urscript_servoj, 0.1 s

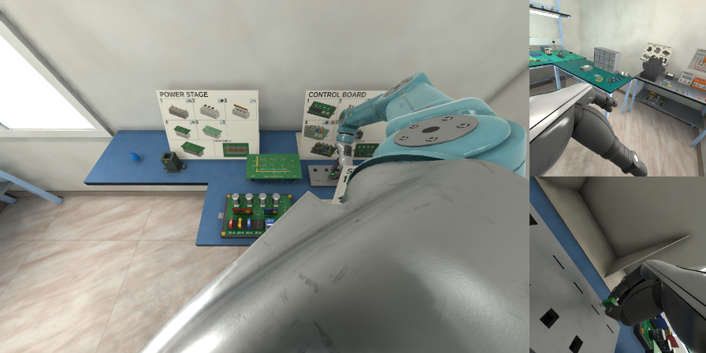R joints 51 72 -106 48 -39 86 -10, 194 -543 842, 10 30 -95, -76 64 12, 3, tips 15 37 124, 22 55 125, 4 55 125. L joints 133 36 -134 141 66 -106 -148, 421 297 1185, 76 11 -64, 15 -99 0, 96, tips 15 12 123, 21 -106 124, 4 -106 125. Torso joints 405. Base. Head -44 56. Camera 90 -49 1449, 40 -38 -83, -69 -72 0
servoj([0.8875, 1.2531, -1.8539, 0.8432, -0.6742, 1.5034, -0.1798]) # right
rq_move(248) # right
set_thumb([0.015, 0.037, 0.124]) # right
set_index([0.022, 0.055, 0.125]) # right
set_middle([0.004, 0.055, 0.125]) # right
servoj([2.3254, 0.6358, -2.3356, 2.4686, 1.1479, -1.8515, -2.5810]) # left
rq_move(0) # left
set_thumb([0.015, 0.012, 0.123]) # left
set_index([0.021, -0.106, 0.124]) # left
set_middle([0.004, -0.106, 0.125]) # left
set_torso([0.405])
set_base([0.000, 0.000, 0.0000])
set_head([-0.7620, 0.9794])

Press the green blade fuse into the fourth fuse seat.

servoj([0.9104, 1.2837, -1.8500, 0.8858, -0.6930, 1.5086, -0.1589]) # right
rq_move(255) # right
set_thumb([0.016, 0.051, 0.119]) # right
set_index([0.021, 0.045, 0.121]) # right
set_middle([0.004, 0.050, 0.123]) # right
set_base([0.000, 0.000, 0.0001])
